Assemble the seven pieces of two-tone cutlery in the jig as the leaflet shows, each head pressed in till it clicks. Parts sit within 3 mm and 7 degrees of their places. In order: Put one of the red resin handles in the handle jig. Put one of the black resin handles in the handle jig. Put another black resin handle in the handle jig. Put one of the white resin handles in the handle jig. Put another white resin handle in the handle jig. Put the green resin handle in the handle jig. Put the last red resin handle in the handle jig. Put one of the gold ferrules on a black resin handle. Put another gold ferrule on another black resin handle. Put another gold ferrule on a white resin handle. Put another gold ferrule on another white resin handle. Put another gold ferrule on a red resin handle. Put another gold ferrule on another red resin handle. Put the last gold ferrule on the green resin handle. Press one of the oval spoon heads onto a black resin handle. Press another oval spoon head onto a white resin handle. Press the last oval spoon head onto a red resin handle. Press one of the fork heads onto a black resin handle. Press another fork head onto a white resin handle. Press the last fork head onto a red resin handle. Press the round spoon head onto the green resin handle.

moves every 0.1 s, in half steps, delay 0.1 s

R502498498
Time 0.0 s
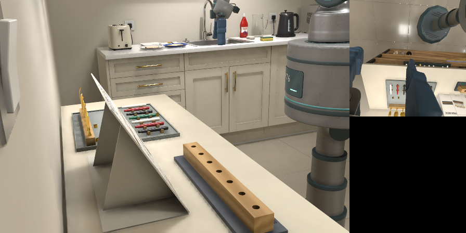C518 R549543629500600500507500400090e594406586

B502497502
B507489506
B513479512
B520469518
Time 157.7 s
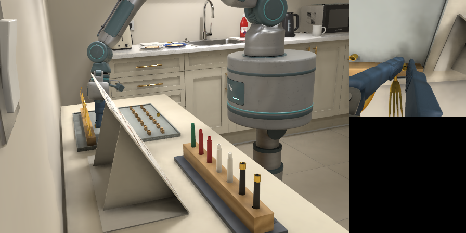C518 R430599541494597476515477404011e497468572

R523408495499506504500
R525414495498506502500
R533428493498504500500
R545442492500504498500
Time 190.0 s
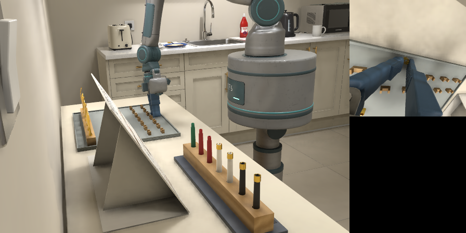C518 R476611597507597478528477407012e501457608

R502496499
R502488499
R502478499
R502470499
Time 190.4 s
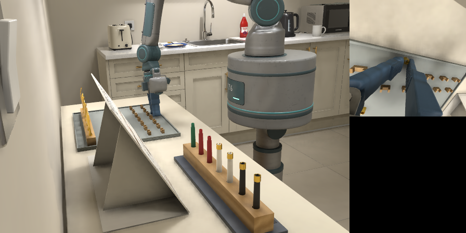C518 R476610597507597478528477407012e501457607

R502470499
R502482499
R502492499
hold
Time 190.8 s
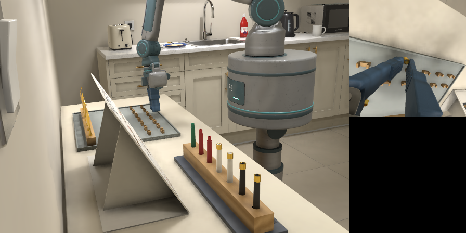C518 R476605597507597478528477407012e503453607

hold
R506488487
R510474474
R514456454501498502500
R519444437499496502500
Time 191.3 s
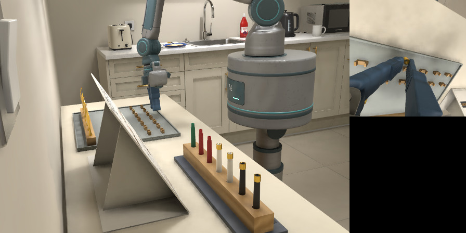C518 R477603595507597478528477407012e505450605

R522434427499496502500
R522432425499496502500
R523432423497498503500
R523438423
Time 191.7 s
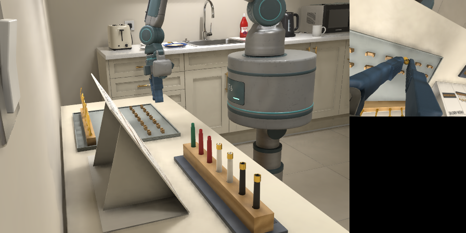C518 R481589580505598479531479407012e514438594

R522446423497500501500
R522458421
R525468413496500499500
R527474406
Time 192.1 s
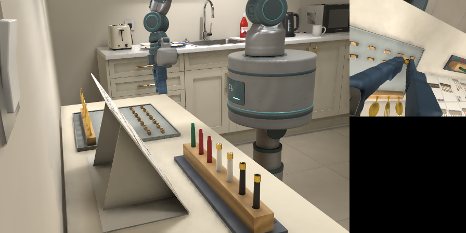C518 R486578563504598479532479408012e524429584

R529482400497500497500
R529490398497500495500
R529494398497500495500
R529496400496500494500
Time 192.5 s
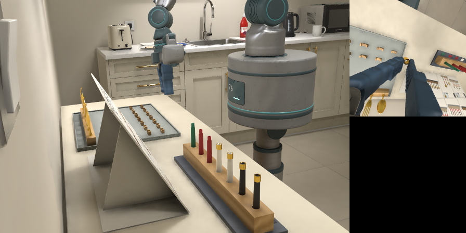C518 R492574541506597478531477408012e530428572

R529498400496502494500
R529498400
R529498398497502497500
R528498398495502496500
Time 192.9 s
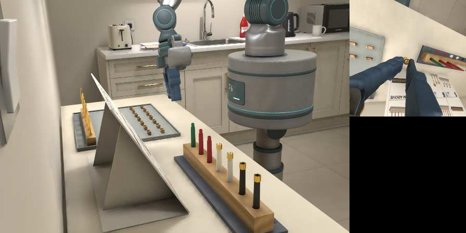C518 R498574519509597477529475408012e533430560

R527498400494502498500
R527496399494502498500
R529496400492500498500
R528498400492500498500
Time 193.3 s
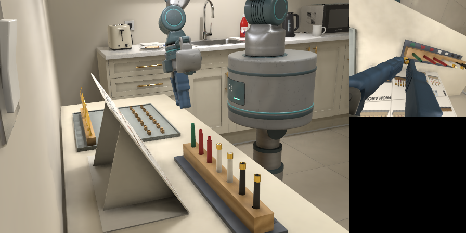C518 R504574496511596474527472408012e537433549

R527498399492500500500
R526500401494498500500
R523500413493498502500
R518500428493498502500
